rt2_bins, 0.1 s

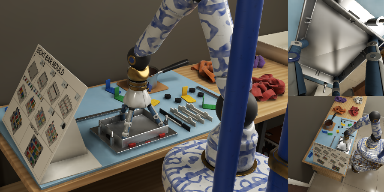R 384 106 40, 1 0 -100, -100 -1 -1, 142, tips 0 -82 142, 80 47 143, -78 45 144. Base. Camera -595 789 701, 74 -53 -41, -57 -82 4

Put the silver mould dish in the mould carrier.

0 128 129 128 128 128 128 0 128 128 128 128 128 128 128 128 128 128 128 128
